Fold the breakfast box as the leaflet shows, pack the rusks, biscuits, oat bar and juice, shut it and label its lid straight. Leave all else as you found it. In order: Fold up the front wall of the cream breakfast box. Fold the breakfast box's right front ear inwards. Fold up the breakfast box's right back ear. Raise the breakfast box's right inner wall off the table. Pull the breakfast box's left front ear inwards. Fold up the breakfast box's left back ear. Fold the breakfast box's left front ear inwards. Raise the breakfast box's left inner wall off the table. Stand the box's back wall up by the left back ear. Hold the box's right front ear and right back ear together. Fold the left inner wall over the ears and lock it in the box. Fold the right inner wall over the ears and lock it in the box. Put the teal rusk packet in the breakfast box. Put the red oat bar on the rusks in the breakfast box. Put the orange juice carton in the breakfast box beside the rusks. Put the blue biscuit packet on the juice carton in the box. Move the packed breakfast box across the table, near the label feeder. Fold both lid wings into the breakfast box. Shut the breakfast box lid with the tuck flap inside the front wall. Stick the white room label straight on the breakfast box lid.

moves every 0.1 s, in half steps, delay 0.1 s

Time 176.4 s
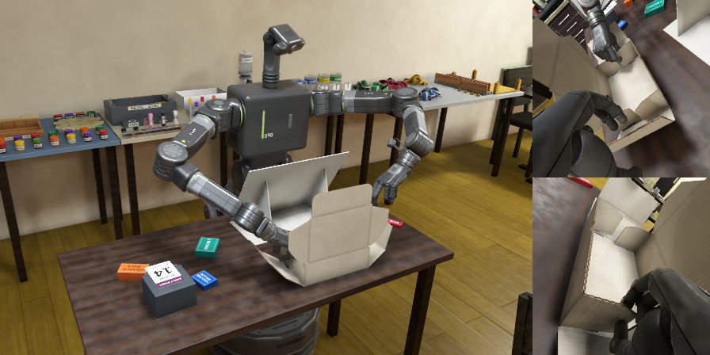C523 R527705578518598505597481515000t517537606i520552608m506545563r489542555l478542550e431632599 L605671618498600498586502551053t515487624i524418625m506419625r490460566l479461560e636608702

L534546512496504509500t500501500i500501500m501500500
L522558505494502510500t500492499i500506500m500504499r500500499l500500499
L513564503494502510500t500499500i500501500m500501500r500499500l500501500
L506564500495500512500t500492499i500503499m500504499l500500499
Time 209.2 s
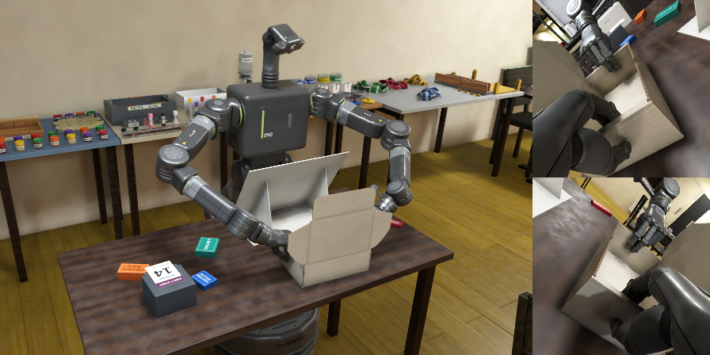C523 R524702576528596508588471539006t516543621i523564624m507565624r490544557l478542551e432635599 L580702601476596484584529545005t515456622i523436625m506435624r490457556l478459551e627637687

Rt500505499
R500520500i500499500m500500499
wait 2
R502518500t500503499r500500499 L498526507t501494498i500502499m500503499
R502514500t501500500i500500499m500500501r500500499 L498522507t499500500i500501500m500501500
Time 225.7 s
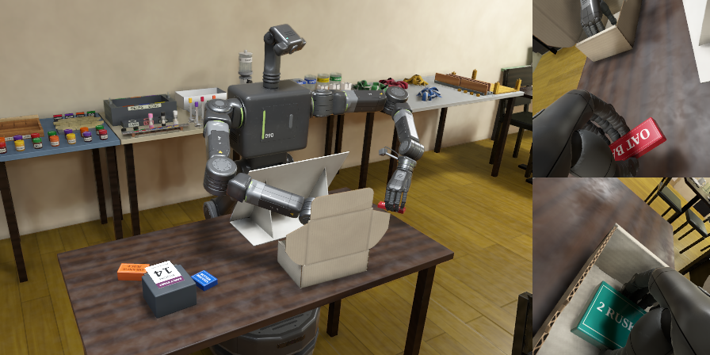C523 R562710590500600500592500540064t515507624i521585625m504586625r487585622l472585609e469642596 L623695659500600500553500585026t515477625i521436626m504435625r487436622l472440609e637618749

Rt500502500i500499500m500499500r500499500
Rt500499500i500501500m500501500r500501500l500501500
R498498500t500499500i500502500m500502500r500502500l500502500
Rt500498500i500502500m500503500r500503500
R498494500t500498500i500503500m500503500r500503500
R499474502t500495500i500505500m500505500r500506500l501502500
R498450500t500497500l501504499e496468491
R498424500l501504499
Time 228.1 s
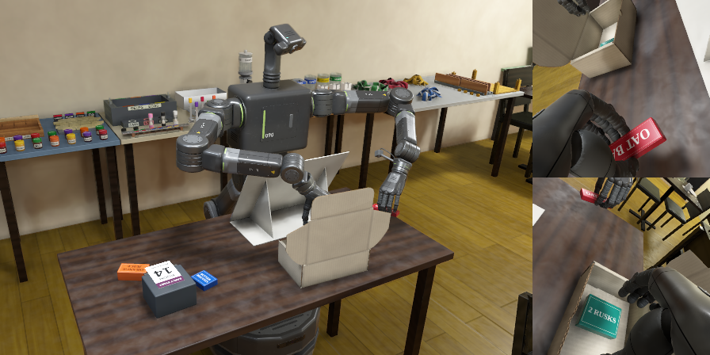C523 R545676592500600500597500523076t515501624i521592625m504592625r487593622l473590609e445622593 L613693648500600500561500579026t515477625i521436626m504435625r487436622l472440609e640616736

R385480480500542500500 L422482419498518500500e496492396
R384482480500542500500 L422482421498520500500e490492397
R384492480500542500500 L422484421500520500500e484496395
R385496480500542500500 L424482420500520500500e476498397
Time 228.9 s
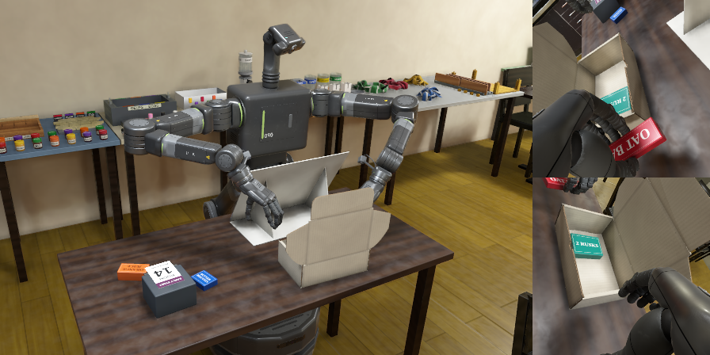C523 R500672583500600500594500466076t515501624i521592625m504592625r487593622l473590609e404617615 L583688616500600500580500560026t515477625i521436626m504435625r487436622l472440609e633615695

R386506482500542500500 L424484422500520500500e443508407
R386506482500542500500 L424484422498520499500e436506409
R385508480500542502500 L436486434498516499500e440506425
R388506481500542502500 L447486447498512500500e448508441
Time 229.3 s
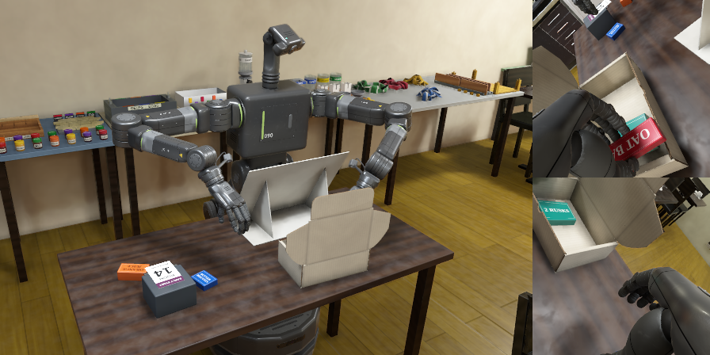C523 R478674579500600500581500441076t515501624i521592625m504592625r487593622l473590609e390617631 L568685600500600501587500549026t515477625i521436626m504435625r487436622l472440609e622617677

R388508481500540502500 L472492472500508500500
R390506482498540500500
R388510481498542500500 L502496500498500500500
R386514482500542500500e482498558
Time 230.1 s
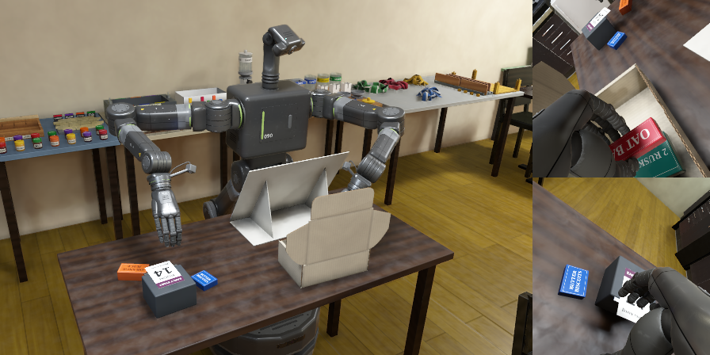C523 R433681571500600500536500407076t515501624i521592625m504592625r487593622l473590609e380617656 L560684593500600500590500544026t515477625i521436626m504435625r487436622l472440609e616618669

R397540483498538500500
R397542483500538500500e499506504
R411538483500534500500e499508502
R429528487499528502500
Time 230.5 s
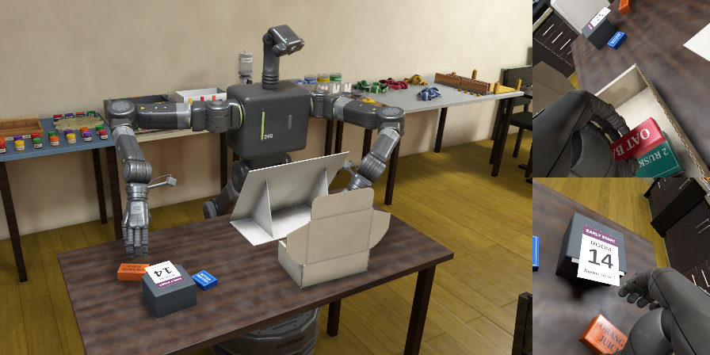C523 R412689567500600500511500401076t515501624i521592625m504592625r487593622l473590609e380616660 L560683593500600500590500544026t515477625i521436626m504435625r487436622l472440609e616618669

R459516494499516502500
hold
hold
hold
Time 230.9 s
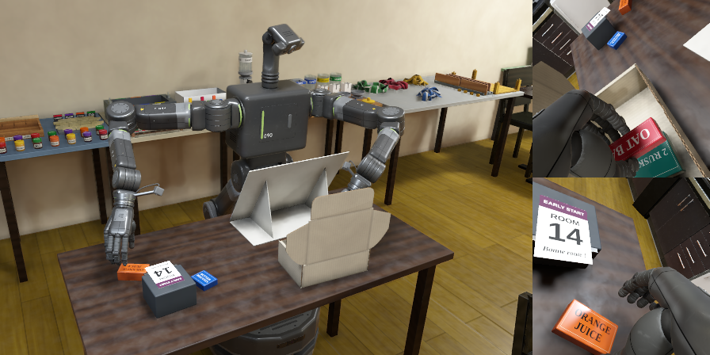C523 R402693565500600500498500400076t515501624i521592625m504592625r487593622l473590609e380617659 L560683593500600500590500543026t515477625i521436626m504435625r487436622l472440609e616618669

R502498501
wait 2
R505498503 L503498503
L505498503
hold
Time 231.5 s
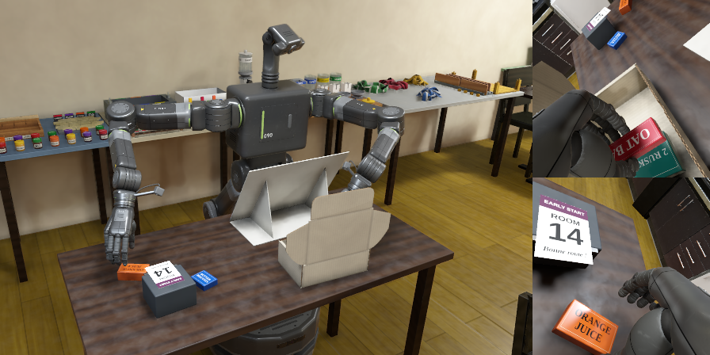C523 R402693565500600500498500400076t515501624i521592625m504592625r487593622l473590609e380617659 L560683593500600500590500543026t515477625i521436626m504435625r487436622l472440609e616618669

hold
hold
R515516502t500505500i500495500m500495500r500496500l499499500 L507514494
R528536503 L511534487
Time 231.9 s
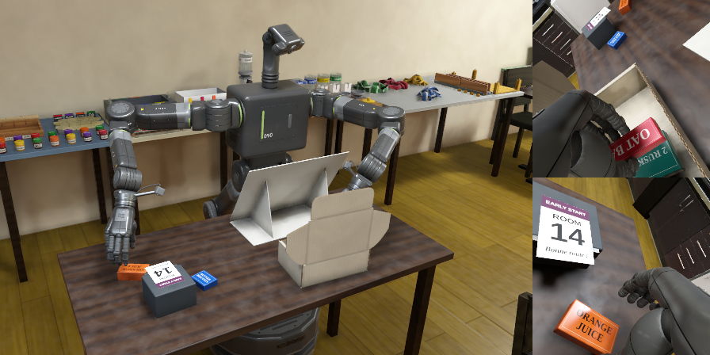C523 R403693565500600500498500400076t515502624i521592625m504592625r487593622l473590609e380617659 L561683593500600500590500544026t515477625i521436626m504435625r487436622l472440609e616618669

R530554503500498500500i500498500m500499500r500496500 L511554487
R515556502t500515500i500493500m500496500 L507562494
R504556501t500505500i500497500m500498500 L504560499
R500550502t500498500i499500500m500499500l499504499 L502556501e488528493
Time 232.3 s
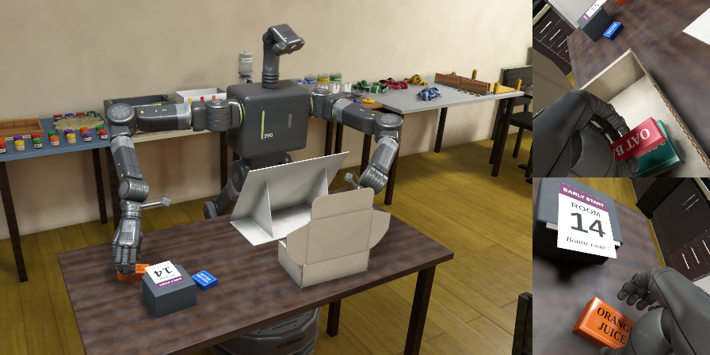C523 R407704565500600500498500400058t515513625i521585625m504587625r487588622l473586610e381618655 L562694591500600500590500543026t515477625i521436626m504435625r487436622l472440609e614624668

R502530501i500503500 L500540502
L500528502
Rt500498500 L500518502
R500496502 L500518502
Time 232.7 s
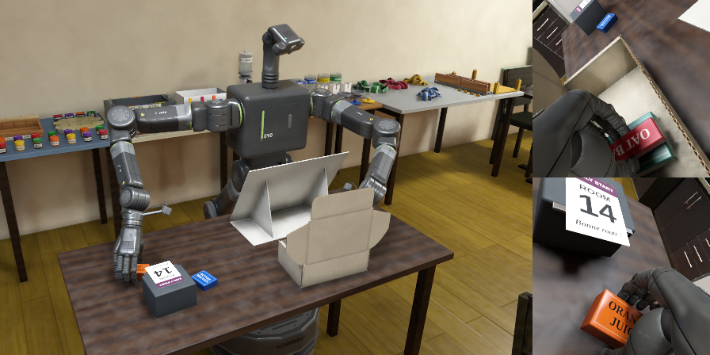C523 R407710565500600500498500400064t515508625i521587625m504587625r487588622l472589609e382619651 L563702591500600500590500544026t515477625i521436626m504435625r487436622l472440609e612629667

hold
hold
L502500501
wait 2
Rt500504500i500495500m500495500r500495500l500496500 L502498501t499496499i500502499m500500501r500501499
L502494501t500501500i500501500m500501500r500501500
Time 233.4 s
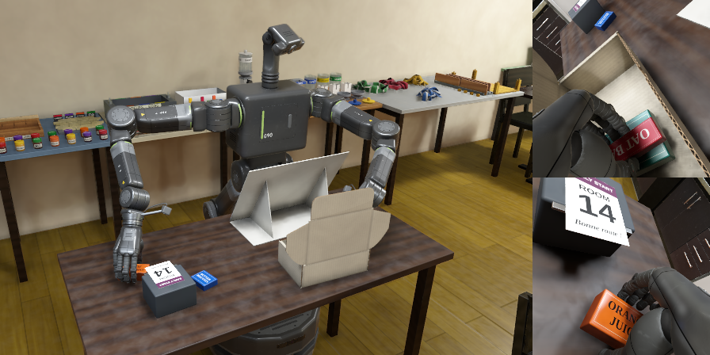C523 R407710565500600500498500400065t515507625i521587625m504587625r487588622l472590609e382619651 L562704591500600500590500543026t515477625i521436626m504435625r488436622l472440609e612631667

Rt500504500i500495500m500495500r500495500l500496500 Li500499500m500499500r500499500l500499500
Rt500504500i500495500m500495500r500495500l500496500 Lt500501500i500498500m500498499r500498500l500498500
Rt500504500i500495500m500495500r500495500l500495500 Lt500502500i500497500m500497500r500497500l500497500
Rt500504500i500495500m500495500r500495500l500496500 L500494500t500503500i500497500m500496500r500497500l500496500
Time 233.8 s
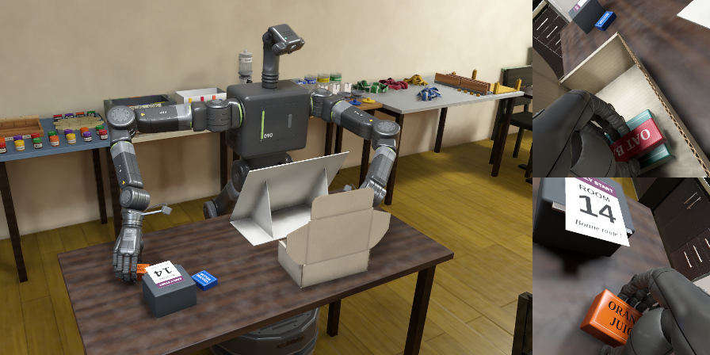C523 R407710565500600500498500400054t515511625i521581625m504581625r487582622l473584609e382619651 L563703591500600500590500544029t515479625i521435626m504434625r487435622l472439609e612631667

Rt500504500i500495500m500495500r500495500l500496500 L500474500t500504500i500491500m500493501r500490500l500490500
Rt500504500i500495500m500495500r500495500l500496500 L500448502t500501500i500493500r500492500l500488500
Rt500499500i500499500m500498500r500494500l500496500 L505422505m500496500l500490500
Rt500504499i500499499r500495500l500494500 L514412513t500499500e522444513
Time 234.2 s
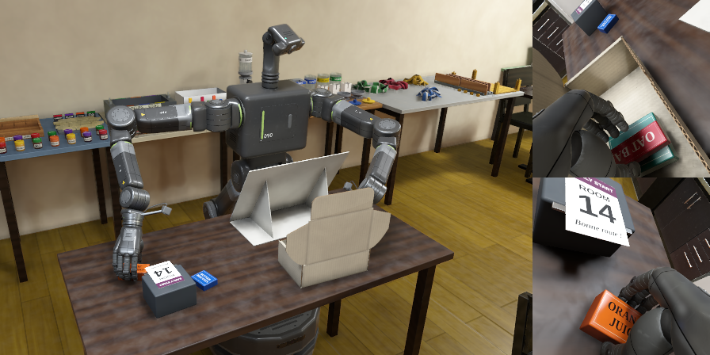C523 R407710565500600500498500400046t515515625i521575626m504575626r487576622l473578609e382619651 L563699590500600500590500544040t515482625i521427626m504427626r487426622l472429609e613628667

Rt500509499i500497499r500499499 L537424530499498502500t500499500e540452535
Rm500499499r500499499 L560446549499496504500e557468560
Ri500496500m500498499l500498500 L580468562498494507500e565488576
Rt499508499r501500500l500500499 L582476564498496507500e560494582
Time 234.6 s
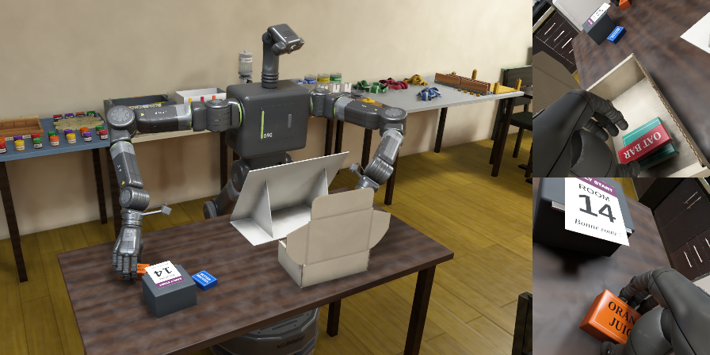C523 R407710565500600500498500400044t516515624i521575625m504575625r487574622l473573609e382619651 L569685595499600499589502545040t515481625i521426626m504426625r487425622l472424609e620619674

L582480564498496507500e552496582
L578480563498496507500e545498579
Rr500499500l500499501 L570482555498494507500e537498573
L557488545
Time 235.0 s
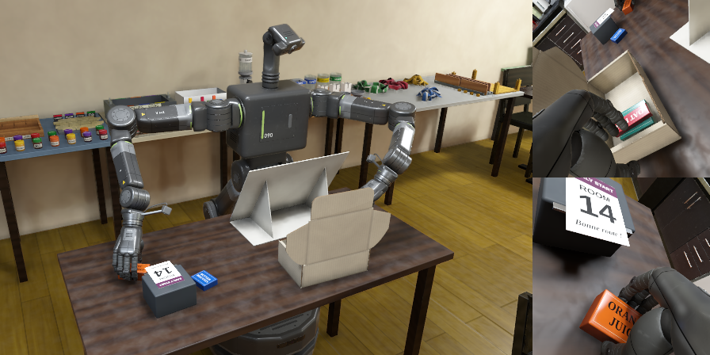C523 R407710565500600500498500400044t516516624i521575625m504575625r488574622l473573608e382619651 L584680607494600496588507547040t515481625i521426626m504426625r487425622l472424609e631618690

L533492525
hold
hold
hold
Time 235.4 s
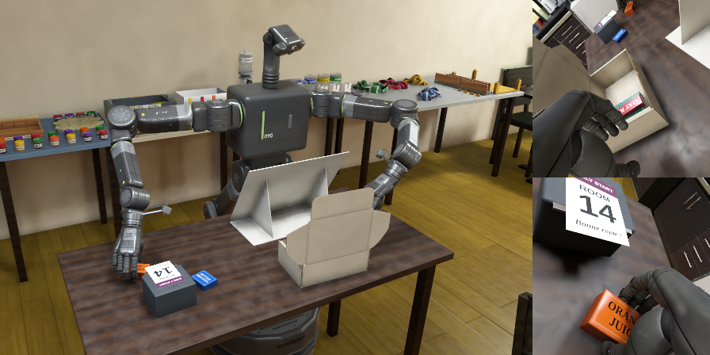C523 R407710565500600500498500400044t516516624i521575625m504575625r488574622l472573610e382619651 L592679613493600496587509549040t515481625i521426626m504426625r487425622l472424609e635618698

Rl501500500
R502484501
R502460501
R505438503l500501500
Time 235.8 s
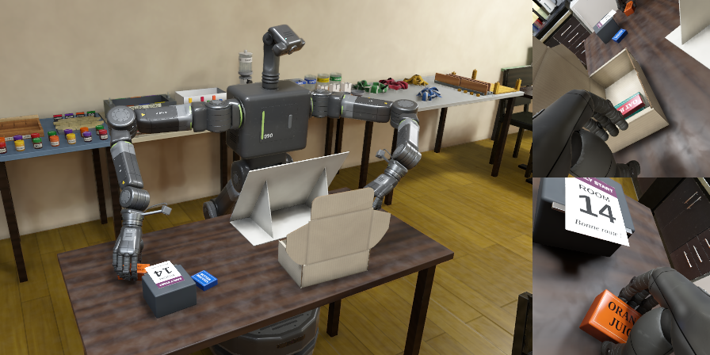C523 R407709565500600500498500400044t516516624i521575625m504575625r488574622l473574610e381619651 L591679613493600496587508549040t515481625i521426626m504426625r487425622l472424609e635618698

R513424503e492498533
R533422506500498500500
R562426507500494500500l499501500
R583438512500492500500
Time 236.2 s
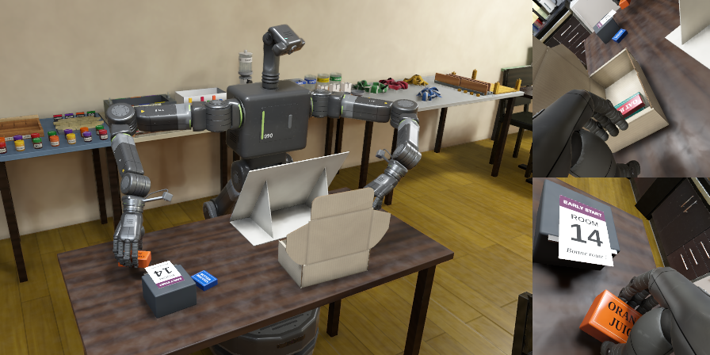C523 R409696566500600499499499400044t516516624i521575625m504575625r488574622l473574610e380618657 L591679613493600496587508549040t515481625i521426626m504426625r487425622l472424609e635618698

R598444512500490500500
R602450513500490500500
R607456514502490500500
R607462516502490500500
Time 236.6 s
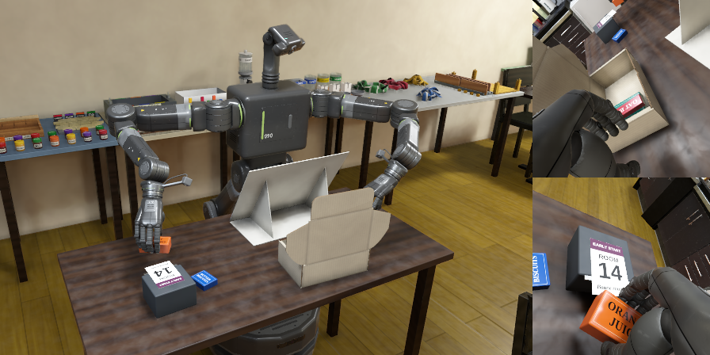C523 R427685568500600499505499400044t515516624i521575625m504575625r488574622l472575610e381618655 L592679613493600496587508549040t515481625i521426626m504426625r487425622l472424609e635618698

R609470516500490500500
R611476515500488500500
R611482515500488500500
R611484515500490500500
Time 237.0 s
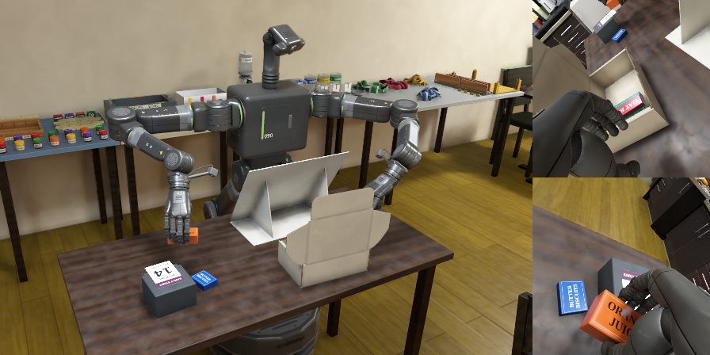C523 R448679571500600500512500401044t515516624i521575625m504575625r488574622l472575610e384618644 L591679613493600496587508549040t515481625i521426626m504426625r487425622l472424609e635618698

R612486517500490500500
R612488517500490500500
R611488515500488500500e560496412
R614488517500488500500e569490412
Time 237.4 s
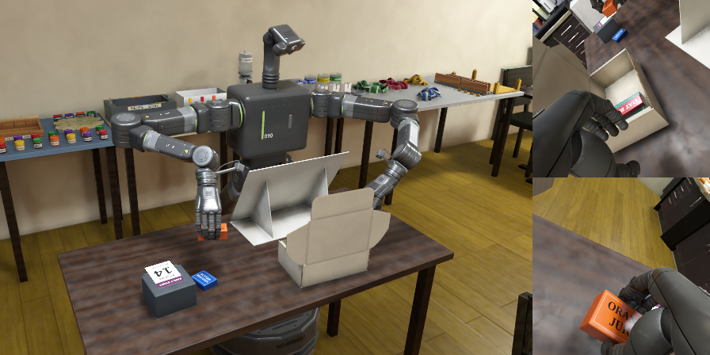C523 R469677574500600500519500402044t515516624i521575625m504575625r488574622l472575610e392618628 L592679613493600496587508549040t515481625i521426626m504426625r487425622l472424609e635618698

R612486517500488500500e578488416
R610490518500490500500e583492421
R612488517500490498500e588490426
R612494517500490498500e598494432
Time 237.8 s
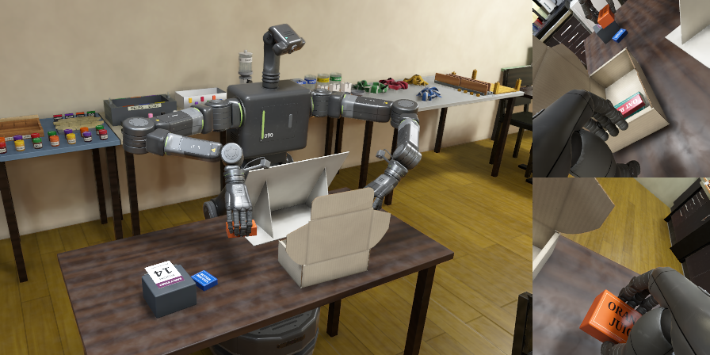C523 R491675576499600500526500404044t515516624i521575625m504575625r488574622l472575610e407616612 L592679613493600496587508549040t515481625i521426626m504426625r487425622l472424609e635618698

R610496518500490500500
R612506519500488500500
R609514516500488500500
R605522517500490498500
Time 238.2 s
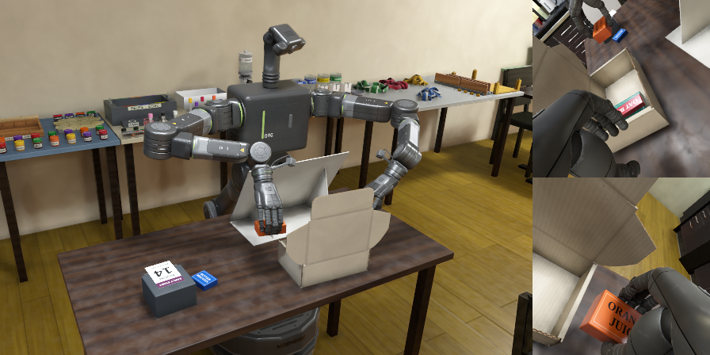C523 R513675580500600500533500406044t515516624i521575625m504575625r488574622l472575610e426616599 L592679613493600496587508549040t515481625i521426626m504426625r487425622l472424609e635618698

R605528517500490498500e608514470
R597530515500490500500e600514479
R582524512498492500500e585514487
R556514510e558514493
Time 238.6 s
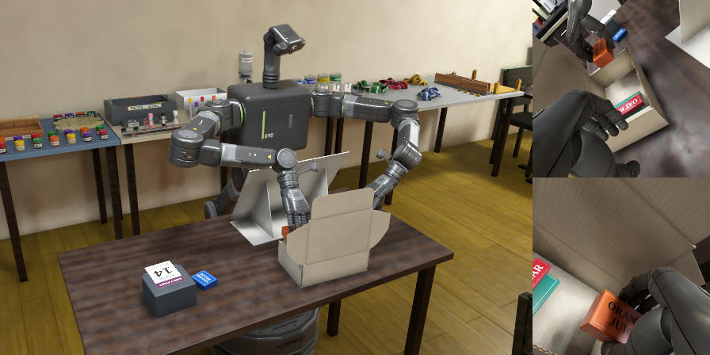C523 R534681582499600500540501408044t515516624i521575625m504575625r488574622l472575610e447619593 L592679613493600496587508549040t515481625i521426626m504426625r487425622l472424609e635618698

R527506508500498498500e528506497
hold
hold
hold
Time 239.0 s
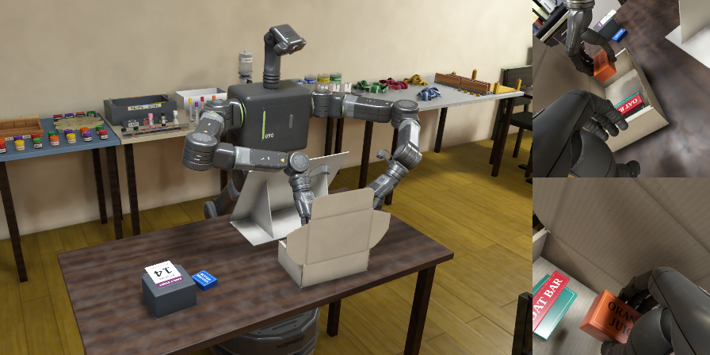C523 R542683583500600500542500409044t515516624i521575625m504575625r488574622l472575610e454620592 L592679613493600496587508549040t515481625i521426626m504426625r487425622l472424609e635618698

R498498500
hold
R496498501
R494498501
hold
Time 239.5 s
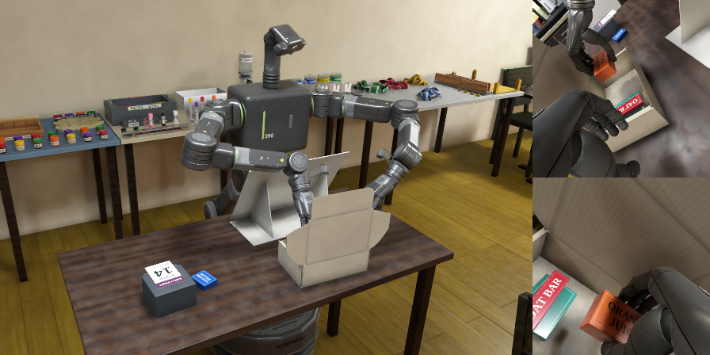C523 R541683583500600500542500409044t515516624i521575625m504575625r488574622l472575610e454620592 L592679613493600496587508549040t515481625i521426626m504426625r487425622l472424609e635618698

hold
hold
R502518491
R504540484
R503562487
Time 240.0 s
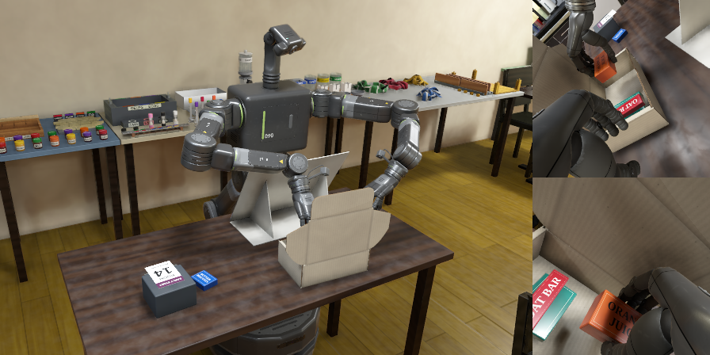C523 R541686582500600500542500409044t515516624i521575625m504575625r488574622l472575610e454621592 L592679613493600496587508549040t515481625i521426626m504426625r487425622l472424609e635618698

R503570495
R500574500e509536504
R499572502e514534505
R498558500
